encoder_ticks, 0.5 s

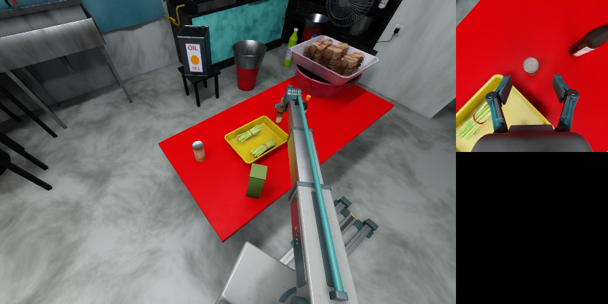R joints -22 83 237 181 0 -52 0, 969 369 140, 48 19 -85, 37 -93 0, 76. Torso joints 395. Base. Camera 18 207 926, 51 30 -81, 51 -86 0
1799,2996,237,181,2048,1457,2049,76,395,0,0,2048

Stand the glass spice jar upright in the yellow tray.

1799,2951,263,209,2049,1502,2049,36,395,0,0,2048
